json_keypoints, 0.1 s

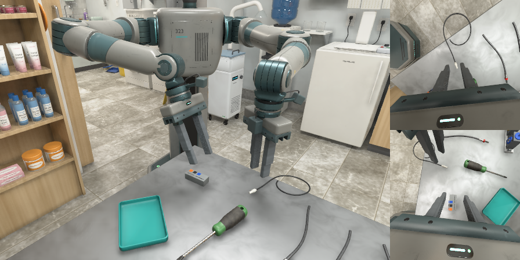R 718 -63 101, 30 28 -91, 64 -77 -2, 56. L 779 93 81, -1 0 -100, 96 29 0, 34. Camera 1331 -172 496, -88 13 -45, 15 99 0
{"right": {"points": [682.4, -97.0, 210.6, 694.0, -34.3, 102.0, 742.9, -92.5, 100.3]}, "left": {"points": [779.8, 92.8, 200.6, 805.0, 101.1, 80.5, 753.2, 85.4, 80.7]}}

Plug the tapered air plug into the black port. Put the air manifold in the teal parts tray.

{"right": {"points": [682.2, -92.1, 169.8, 694.3, -25.5, 63.7, 748.7, -78.6, 63.8]}, "left": {"points": [780.6, 90.1, 177.4, 804.9, 103.0, 57.5, 756.6, 78.5, 57.4]}}
